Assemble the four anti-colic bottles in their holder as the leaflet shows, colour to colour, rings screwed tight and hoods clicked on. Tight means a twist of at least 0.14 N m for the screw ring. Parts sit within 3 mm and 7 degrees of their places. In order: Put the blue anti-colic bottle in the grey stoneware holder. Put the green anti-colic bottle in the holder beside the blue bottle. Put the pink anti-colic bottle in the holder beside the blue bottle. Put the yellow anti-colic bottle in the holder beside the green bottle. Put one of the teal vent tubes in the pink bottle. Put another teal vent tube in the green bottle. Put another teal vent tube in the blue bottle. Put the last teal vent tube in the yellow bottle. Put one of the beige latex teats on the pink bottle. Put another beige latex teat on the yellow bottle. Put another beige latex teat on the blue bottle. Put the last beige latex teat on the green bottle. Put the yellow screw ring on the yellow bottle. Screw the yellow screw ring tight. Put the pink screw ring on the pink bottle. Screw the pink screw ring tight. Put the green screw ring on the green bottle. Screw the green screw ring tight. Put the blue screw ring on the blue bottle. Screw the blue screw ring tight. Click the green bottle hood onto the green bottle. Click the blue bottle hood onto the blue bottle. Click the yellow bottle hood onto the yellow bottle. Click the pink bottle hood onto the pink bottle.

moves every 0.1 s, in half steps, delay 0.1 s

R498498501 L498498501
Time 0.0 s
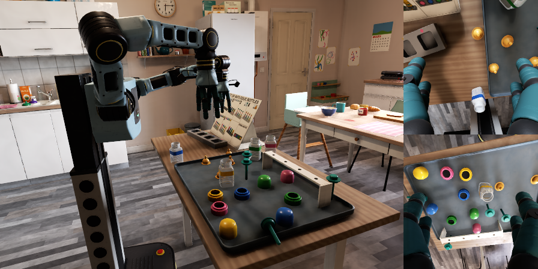C517 R504542453500600500482500598112t519434631i519566631m481566631r481434631e443487406 L525561558500600500518500402112t519566631i519434631m481434631r481566631e464523602

R498494501 L498492501
R497480502e504480502 L498480501e501482497
R496462500e503462501 L496462500e502464499
R496448500e503446501 L496448500e500448500
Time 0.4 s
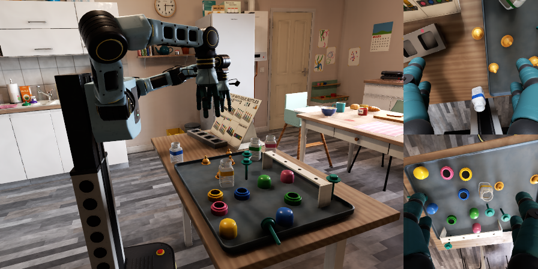C517 R504540453500600500482500598112t519434631i519566631m481566631r481434631e443484406 L525558558500600500518500402112t519566631i519434631m481434631r481566631e465520602

R496446500e503444501 L496446500e500446500
R498456501e504454502 L497456502e502456499
R498474501
hold
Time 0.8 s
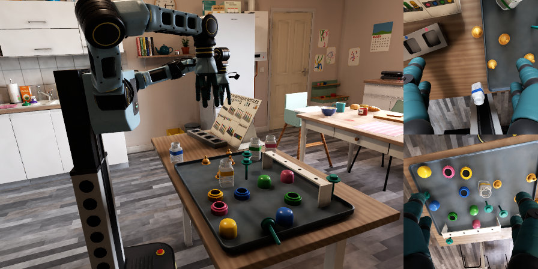C517 R504532453500600500482500598112t519434631i519566631m481566631r481434631e443477406 L525551558500600500518500402112t519566631i519434631m481434631r481566631e464513602

hold
hold
hold
R491506480500496500500 L475510493500508500500t500493500i500507500m500507500r500493500
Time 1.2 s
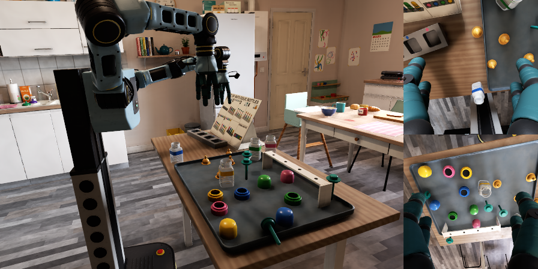C517 R504532453500600500482500598112t519434631i519566631m481566631r481434631e443476406 L525551558500600500518500402112t519566631i519434631m481434631r481566631e464512602

R483518454500492500500 L452526484500516500500t500488500i500512500m500512500r500488500
R473534418500484500500 L419546473500532500500t500488500i500512500m500512500r500488500
R465546391499476498500 L393562463500548500500t500489500i500511500m500511500r500489500
R459556374499470498500 L374572455500562500500t500489500i500511500m500511500r500489500
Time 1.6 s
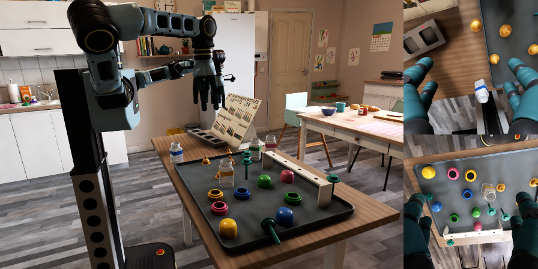C517 R501537442500600501475499597112t519434631i519566631m481566631r481434631e438485397 L515557554500600500503500400090t519552631i519447631m481447631r481553631e461516608

R456562368497464499500e428596436 L364578454500574500500t500489500i500511500m500511500r500489500
R456564368497464502500e414558464 L362580453499580503500t500495500i500505500m500505500r500494500
R457560375497466502500e411522489 L360582454499584503500t500494500i500510500m500510500r500490500
R462548395497474502500e424506500 L358584455499584503500t500497500i500503500m500503500r500497500
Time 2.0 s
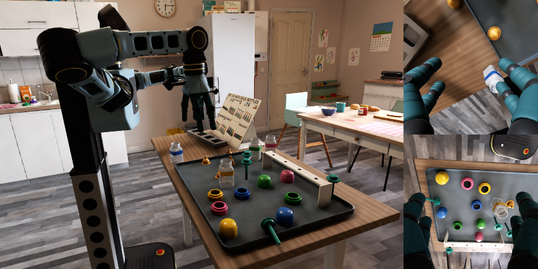C517 R495547420501600502457499590112t519434631i519566631m481566631r481434631e424497389 L493570546502600501461501408071t519543631i519456631m481456631r481544631e457522614

R469536419496482500500 L358584455499582503500i500504500m500504500r500497500
R480522449 L364584454499574503500t500491499i500512499m500512499r500487499
L375584457498562504500t500500499i500500499m500500499r500499500
L406580469498544504500t500501500i500499500m500499500
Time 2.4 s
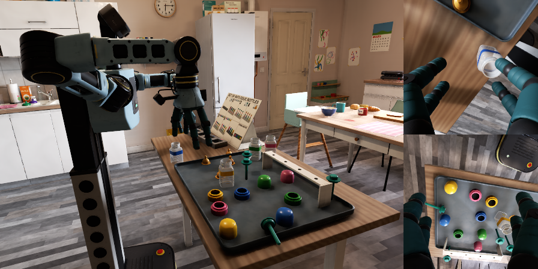C517 R491552410500600501450500587112t519434631i519566631m481566631r481434631e417497390 L471584539502600501426502432055t519536631i519465631m481465631r481535631e457528614

L442570483499526503500r500505500
L469548495
L486526499498506501500i500499500m500499500
hold
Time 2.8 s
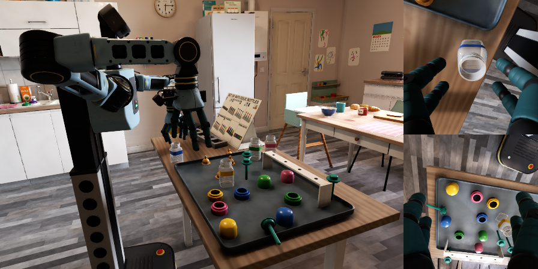C517 R491552409500600500450500587112t519434631i519566631m481566631r481434631e417497390 L464593537500600500419501441063t519540631i519460631m481460631r481539631e458533613

hold
L498500501500500500500
L498498501
hold
hold
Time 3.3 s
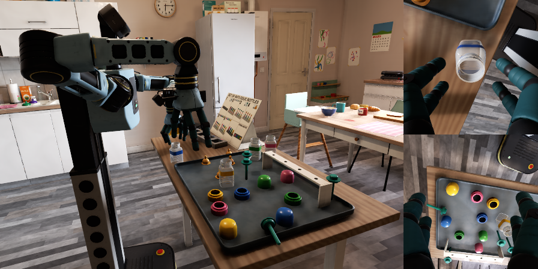C517 R491552409500600500450500587112t519434631i519566631m481566631r481434631e417497390 L464593537500600500419500442064t519540631i519460631m481460631r481540631e458533613

hold
hold
R495496503
L497500502
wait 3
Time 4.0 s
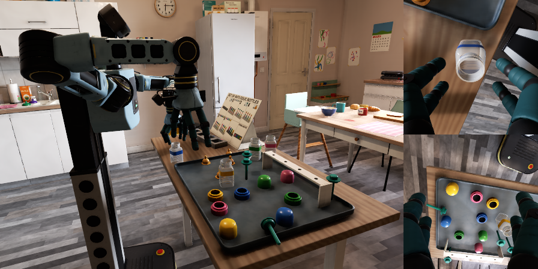C517 R491551409500600500450500587112t519434631i519566631m481566631r481434631e416497390 L464593537500600500419500442064t519540631i519460631m481460631r481540631e457533613

L498522504
L500544504
L499566503e497524499
L498572504
L497562502
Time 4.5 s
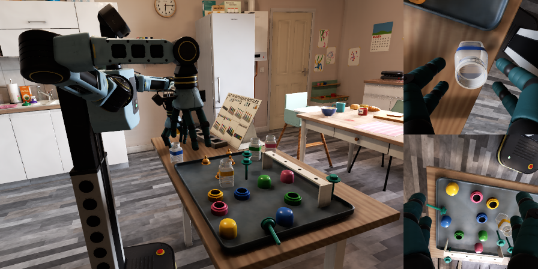C517 R491551409500600500450500587112t519434631i519566631m481566631r481434631e416497390 L464601537500600500419500442064t519540631i519460631m481460631r481540631e457537612

L497546502
L497526502
hold
hold
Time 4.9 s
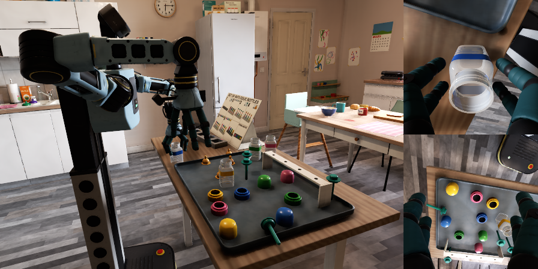C517 R491551409500600500450500587112t519434631i519566631m481566631r481434631e416496390 L464608537500600500419500442064t519540631i519460631m481460631r481540631e457539612

Lt500494500i500506500m500506500r500494500
Lt500488500i500512500m500512500r500488500
Lt500488500i500512500m500512500r500488500
Lt500489500i500512500m500512500r500488500
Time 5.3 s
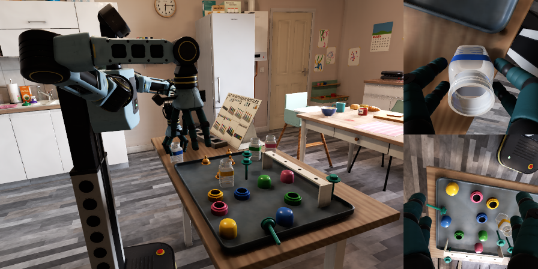C517 R491551409500600500450500587112t519434631i519566631m481566631r481434631e416496390 L464608537500600500419500442051t519533631i519466631m481466631r481534631e457539612

Lt500496499i500507499m500507499r500494499
Lt500489497i500519495m500519495r500482495
Lt500481494i500531490m500530490r500472490
L498500501t500480494i500532490m500531490r500470490
Li500531490
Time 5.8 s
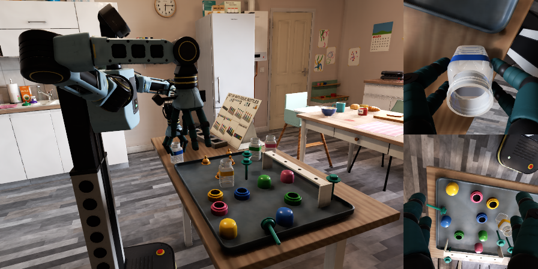C517 R491551409500600500450500587112t519434631i519566631m481566631r481434631e416497390 L464608537500600500419500442048t519531631i519467631m481468631r481532631e457539612

hold
hold
L499478503
L503456510500498500500
L518444536500488500500
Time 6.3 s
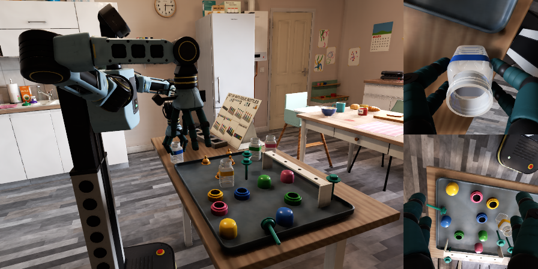C517 R491551409500600500450500587112t519434631i519566631m481566631r481434631e416496390 L464605537500600500419500441048t519531631i519467631m481468631r481532631e457538613

L532446567500474500500
L551460600500456500500
L564472622500440500500
L572482636501428502500
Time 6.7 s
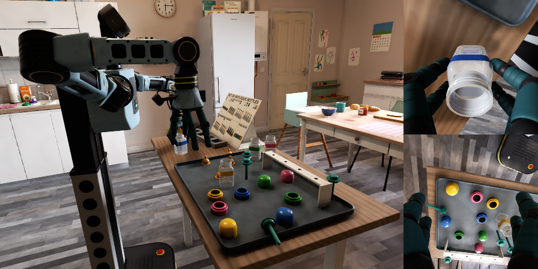C517 R491551409500600500450500587112t519434631i519566631m481566631r481434631e416497390 L472598551500600500433500426048t519531631i519467631m481468631r481532631e447533623

L572484641501420502500
L574486644500414500500
L574486644502410499500
L574488644502408499500
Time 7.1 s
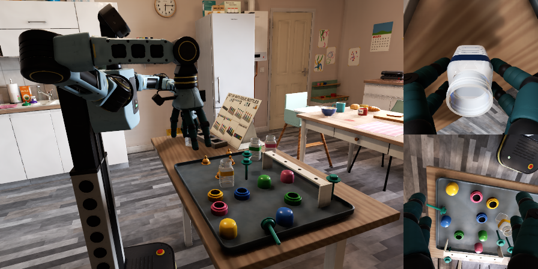C517 R491551409500600500450500587112t519434631i519566631m481566631r481434631e416497390 L485596574499600499474499404048t519531631i519467631m481468631r481532631e434530631

L574488644503410501500
L576488643503414501500e483490507
L575486641502420499500e497490502
L571492634502430499500e508488498
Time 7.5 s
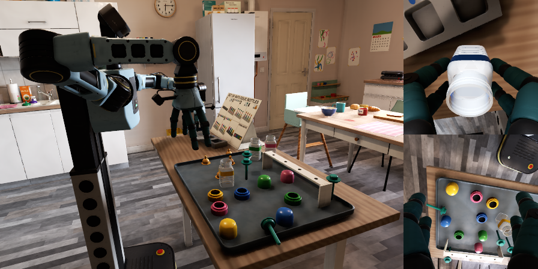C517 R491551410500600500450500587112t519434631i519566631m481566631r481434631e416496390 L498594597499600499523499403048t519531631i519467631m481468631r481532631e431529632

L562500619502444499500e519494493
L544516588502462499500e517504493
L527528554502478499500
L512528525
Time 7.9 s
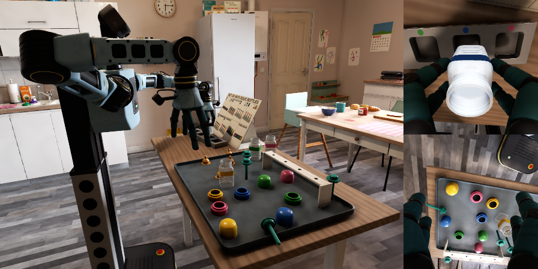C517 R491551410500600500450500587112t519434631i519566631m481566631r481434631e416497390 L506596613499600498547499412048t519531631i519467631m481468631r481532631e433529631

hold
hold
L497502499502500499500
hold
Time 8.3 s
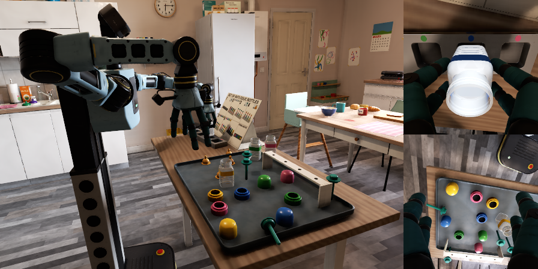C517 R491551410500600500450500587112t519434631i519566631m481566631r481434631e416496390 L507598614499600499548499413048t519531631i519467631m481468631r481532631e434530631

hold
L499510498502500499500
L498520497
L498532497503502501500
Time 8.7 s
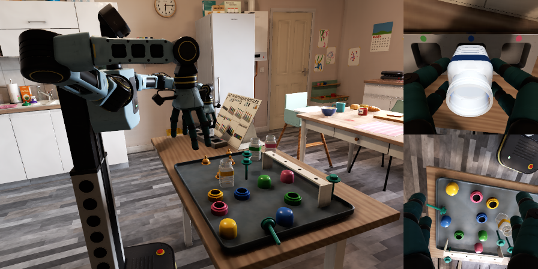C517 R491551410500600500450500587112t519434631i519566631m481566631r481434631e416496390 L507599614499600500549500413048t519531631i519467631m481468631r481532631e434530631

L499536498
L497538499
L497534499
L497522499
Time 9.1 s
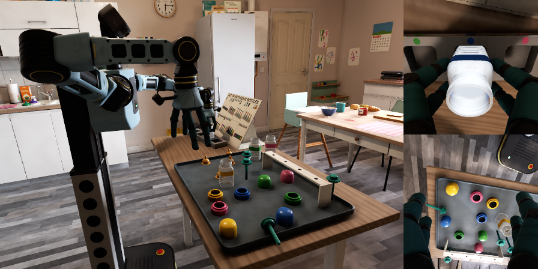C517 R491551410500600500450500587112t519434631i519566631m481566631r481434631e416496390 L507606614499600500548501412048t519531631i519467631m481468631r481532631e435532630

L498512501
hold
hold
hold
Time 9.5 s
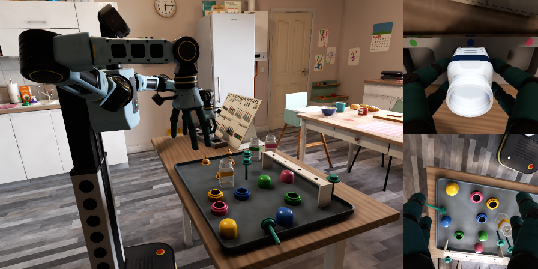C517 R491551409500600500450500587112t519434631i519566631m481566631r481434631e416496390 L507607614499600501548501412048t519531631i519467631m481468631r481532631e435533630

hold
Lt500490499i500516497m500516497r500485497
Lt500500501i500500501m500500501r500500501
Lt500502500i500498500m500498500r500502500
Lt500504500i500496500m500496500r500504500
Lt500507499i500493499m500493499r500507499
L497500499t500507499r500507499
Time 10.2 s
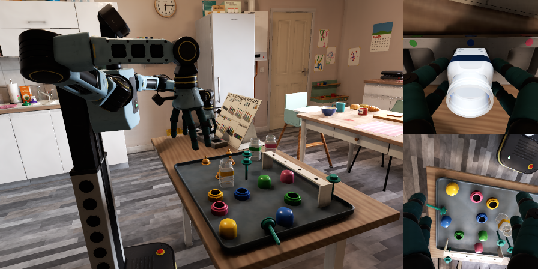C517 R491551410500600500450500587112t519434631i519566631m481566631r481434631e416496390 L507607614499600500548501412057t519536631i519463632m481463632r481536631e435533630

Lt500504500i500497500m500496500r500504500
Li500499500m500499500
L497486499
L498466501
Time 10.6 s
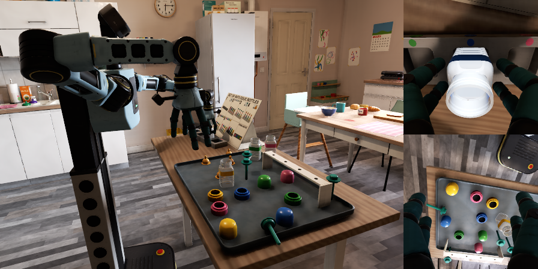C517 R491551410500600500450500587112t519434631i519566631m481566631r481434631e416496390 L507607613499600500548501412064t519540631i519460631m481460631r481540631e435533630

L494438501500498500500
L482412506500496500500
L460400511500492500500
L433402520500486500500
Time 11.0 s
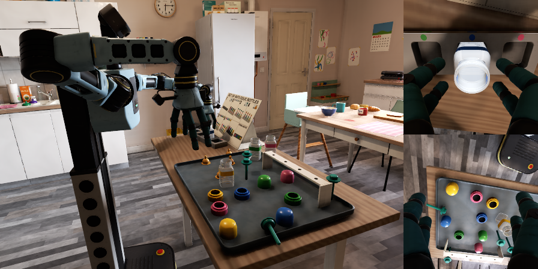C517 R491551410500600500450500587112t519434631i519566631m481566631r481434631e416496390 L505595614500600501549501413064t519540631i519460631m481460631r481540631e431529632

L419416524498484501500
L424436524498484501500
L445458516
L468478509
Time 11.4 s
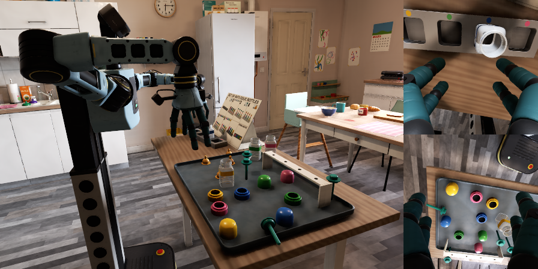C517 R490551410500600500450500587112t519434631i519566631m481566631r481434631e416496390 L493583618500600500556500417064t519540631i519460631m481460631r481540631e419526636

hold
hold
hold
hold
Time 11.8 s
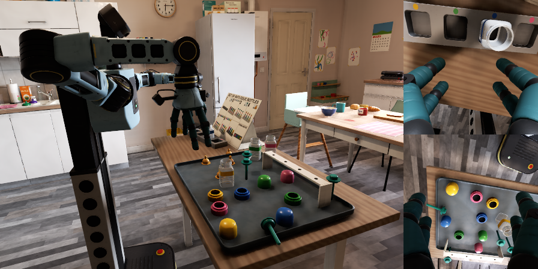C517 R491551410500600500450500587112t519434631i519566631m481566631r481434631e416496390 L492582618499600500557500418064t519540631i519460631m481460631r481540631e418525636

hold
hold
B502498498
B508491491
B516482482
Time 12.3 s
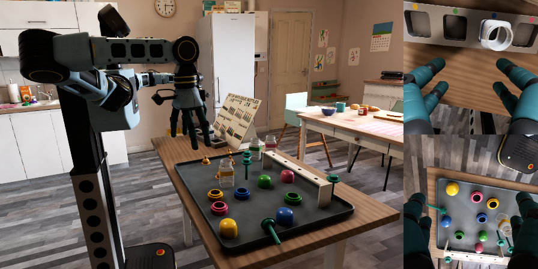C517 R490551408501600499451501587112t519434631i519566631m481566631r481434631e417496389 L494582617500600499556500417064t519540631i519460631m481460631r481540631e421525635

B523473473
B530465465
B535458458
B539454454
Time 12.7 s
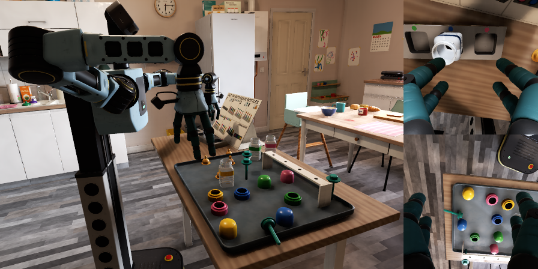C517 R495551386500600500460501592112t519434631i519566631m481566631r481434631e419496375 L520582594499600500547500412064t519540631i519460631m481460631r481540631e448525619

B541452452
B541451451
B539452453
B536456457
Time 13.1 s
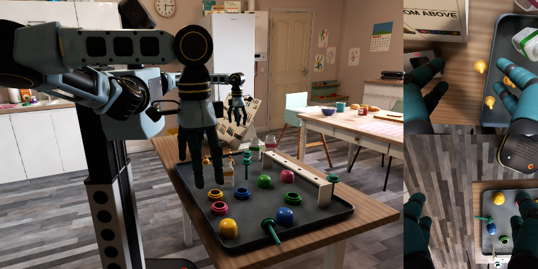C517 R497551355500600500474500596112t519434631i519566631m481566631r481434631e420496356 L552582557499600500534500406064t519540631i519460631m481460631r481540631e484525593

B532462462
B526470469
R495496507 B519478477
B512487487
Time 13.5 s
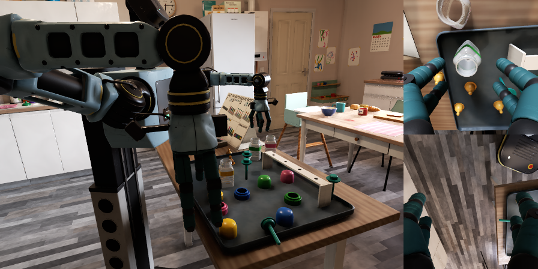C517 R496552334500600500483500599112t519434631i519566631m481566631r481434631e419496343 L569582529499600501525501403064t519540631i519460631m481460631r481540631e505525573

hold
hold
hold
hold
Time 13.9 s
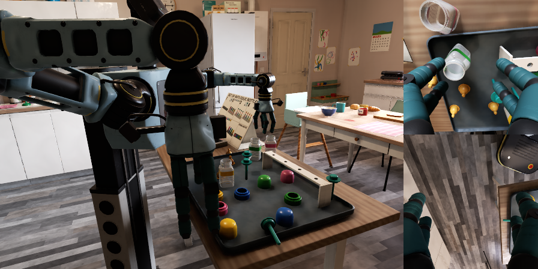C517 R495551334500600499484501599112t519434631i519566631m481566631r481434631e419496342 L570582529499600500524500403064t519540631i519460631m481460631r481540631e507525571

hold
hold
hold
hold
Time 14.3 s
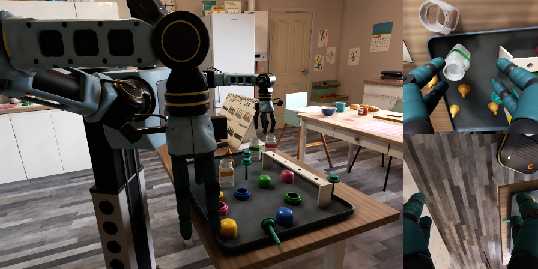C517 R496552333500600500484500599112t519434631i519566631m481566631r481434631e419496341 L571582528499600500524500403064t519540631i519460631m481460631r481540631e508525571

L491506508500484500500
L484516512500466500500
L476526519500440500500
L471530522499420498500
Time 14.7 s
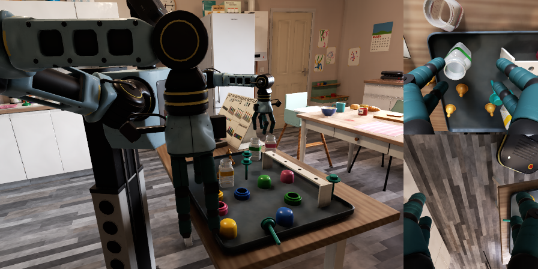C517 R496551333500600500484500599112t519434631i519566631m481566631r481434631e419496341 L569584529499600500539500408064t519540631i519460631m481460631r481540631e506526572

L468532525499408498500
L466534525499406498500
L469530523500420500500
L476526519500438500500
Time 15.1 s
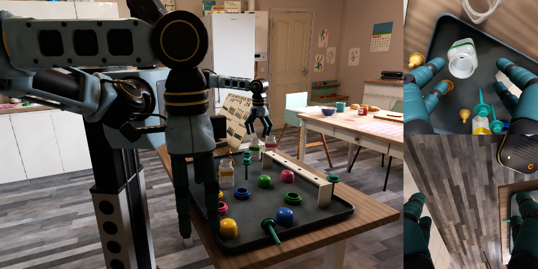C517 R496551333500600500484500599112t519434631i519566631m481566631r481434631e419496341 L564590533500600500579499439064t519540631i519460631m481460631r481540631e500526575

L484516512500462500500
hold
hold
hold
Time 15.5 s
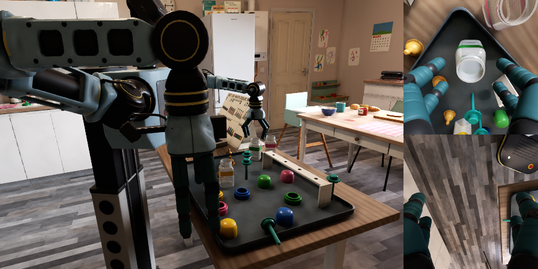C517 R496551333500600500484500599112t519434631i519566631m481566631r481434631e419496341 L562592535500600500588499453064t519540631i519460631m481460631r481540631e498527576

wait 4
L499498498
hold
hold
hold
L496522500
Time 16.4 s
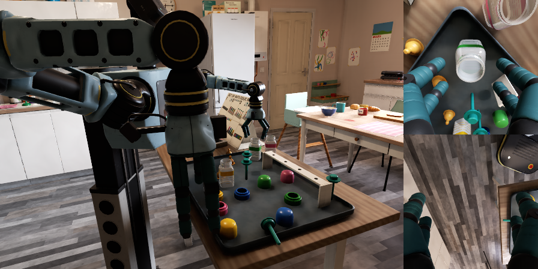C517 R496551333500600500484500599112t519434631i519566631m481566631r481434631e419496341 L562592535500600500588500453064t519540631i519460631m481460631r481540631e498527576

L496546500503498501500
L496566500
L498572501
L498562501
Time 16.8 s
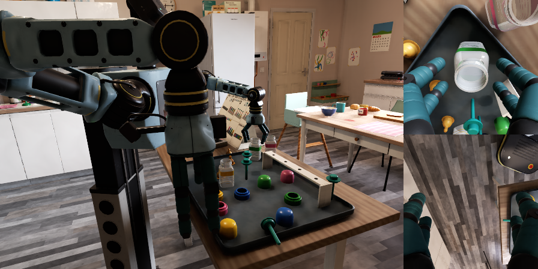C517 R496551333500600500484500599112t519434631i519566631m481566631r481434631e419496341 L562601535499600501588501453064t519540631i519460631m481460631r481540631e500528575

L497546499
L496526500
hold
L498504501
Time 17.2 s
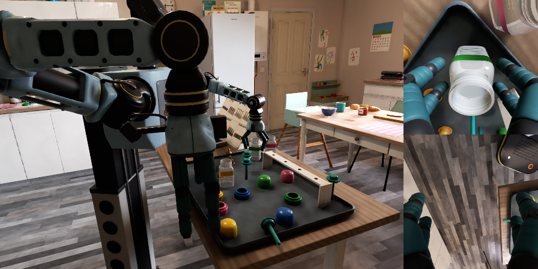C517 R496551333500600500484500599112t519434631i519566631m481566631r481434631e419496341 L562607535500600501588501453064t519540631i519460631m481460631r481540631e501529574

Lt500494500i500506500m500506500r500494500
Lt500488500i500512500m500512500r500488500
Lt500488500i500512500m500512500r500488500
Lt500488500i500512500m500512500r500488500
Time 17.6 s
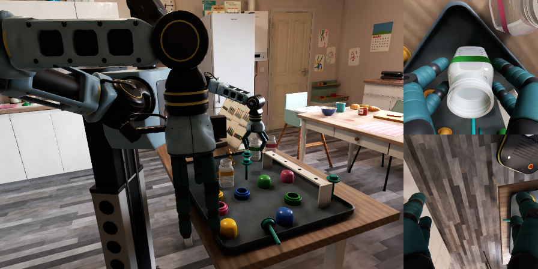C517 R496551333500600500484500599112t519434631i519566631m481566631r481434631e419496341 L562607535500600501588501453050t519532631i519466631m481466632r481533631e501529574

Lt500497500i500507499m500506499r500494499
Lt500489497i500519495m500519495r500483495
Lt500482494i500530490m500530490r500472491
Lt500480494i500531490m500531490r500470490
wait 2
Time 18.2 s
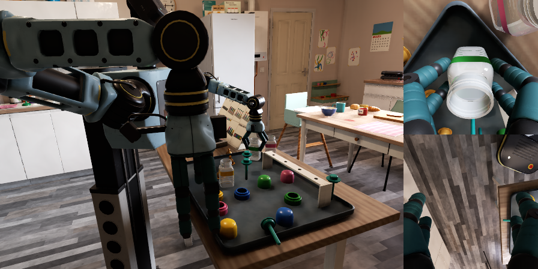C517 R496551333500600500484500599112t519434631i519566631m481566631r481434631e419496341 L562607535500600501588501453048t519531631i519467631m481468631r481532631e501529574

L497474502
L492450509
L473432537500494500500
L449430571500486500500
L428436602498478501500
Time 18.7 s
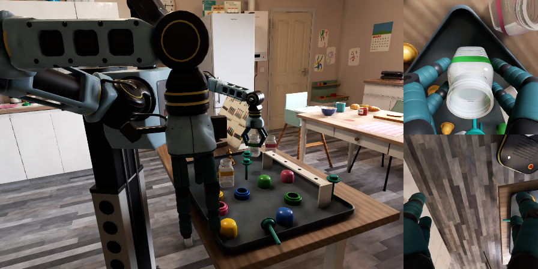C517 R496551333500600500484500599112t519434631i519566631m481566631r481434631e419496342 L560600538500600501589500455048t519531631i519467631m481468631r481532631e494527577

L415446624498474501500e367476526
L406452633500470500500e363482515
L404456637501466502500e368486503
L404456637501462502500e371490494
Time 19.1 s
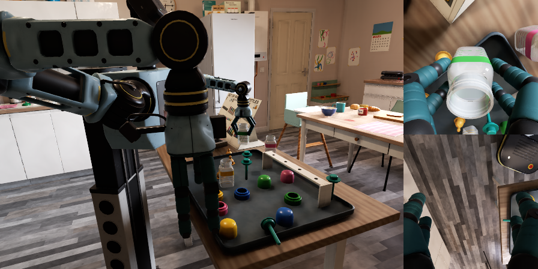C517 R495551333500600500484500599112t519434631i519566631m481566631r481434631e419497341 L547590558501600500595499468048t519531631i519467631m481468631r481532631e472523581

L401456636501460502500e380488484
L401456636501458502500e393490479
L402456638501458502500e410490476
L404456637501458502500e426490476
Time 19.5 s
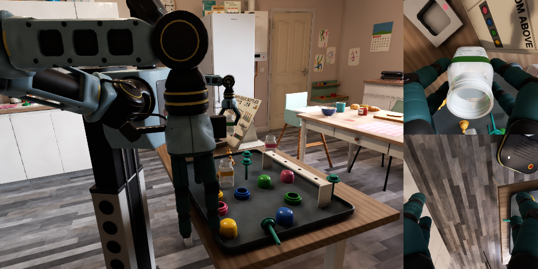C517 R495551333500600500484500599112t519434631i519566631m481566631r481434631e419496341 L532583580501600500600500490048t519531631i519467631m481468631r481532631e454521578

L405456639501458502500e441492479
L402456638501458502500e451492480
L403460640501458502500e466496485
L401472641501458502500
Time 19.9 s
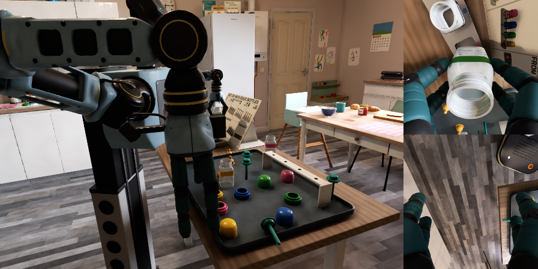C517 R495551333500600500484500599112t519434631i519566631m481566631r481434631e419496341 L517576603500600500599500514048t519531631i519467631m481468631r481532631e445520575

L402486638503460501500
L408516628503464501500
L419548612503468501500
L444590579503472501500e514528508
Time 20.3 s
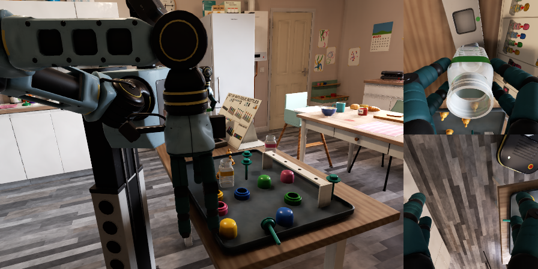C517 R495551333500600500484500599112t519434631i519566631m481566631r481434631e419496341 L502575625500600500594500535048t519531631i519467631m481468631r481532631e445520575

L465618548503474501500e514534508
L485616522503482501500e515536505
L493596508503488501500e512526505
L497560502e505518501
